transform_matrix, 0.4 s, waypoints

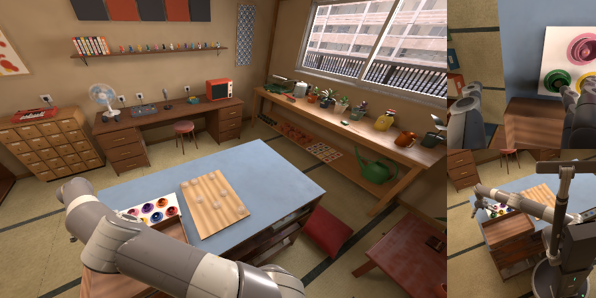R 520 612 89, -3 14 -99, 17 -98 -14, 152, tips 0 -93 176, 30 122 159, 0 91 178, -30 125 157. Base. Camera 24 135 853, 77 -20 -61, -25 -97 0
matrix: 0.985 0.171 -0.028 0.520 0.173 -0.976 0.135 0.612 -0.004 -0.138 -0.990 0.089; gripper: 0.152; thumb: 0.000 -0.093 0.176; index: 0.030 0.122 0.159; middle: 0.000 0.091 0.178; ring: -0.030 0.125 0.157
base: 0.000 0.000 0.000

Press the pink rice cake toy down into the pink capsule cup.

matrix: 0.985 0.171 -0.029 0.520 0.173 -0.976 0.135 0.613 -0.005 -0.138 -0.990 0.093; thumb: 0.000 -0.092 0.176; index: 0.030 0.125 0.157
